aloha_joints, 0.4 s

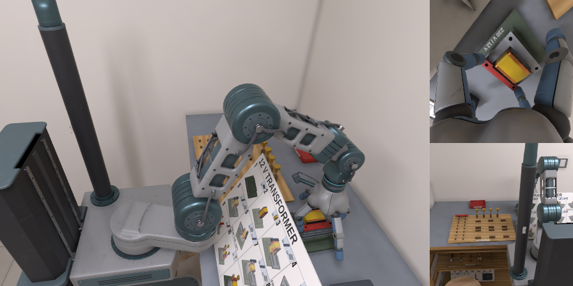R joints 17 -20 18 108 3 54 -1, 582 -38 75, -1 -3 -100, 100 4 -1, 92, tips 0 -55 157, 110 0 149, 0 56 157, -110 0 149. Torso joints 577. Base. Camera 186 -508 764, 13 79 -60, 99 -15 2
[0.294, -0.351, 0.314, 1.891, 0.048, 0.951, -0.024, 0.57, 0.000, -0.055, 0.157, 0.110, 0.000, 0.149, 0.000, 0.056, 0.157, -0.110, 0.000, 0.149, 0.577, 0.000, 0.000, 0.000]

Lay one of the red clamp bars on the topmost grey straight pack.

[0.294, -0.350, 0.314, 1.891, 0.047, 0.950, -0.024, 0.63, 0.000, -0.060, 0.157, 0.110, 0.000, 0.148, 0.000, 0.060, 0.157, -0.111, 0.000, 0.148, 0.577, 0.000, 0.000, 0.000]
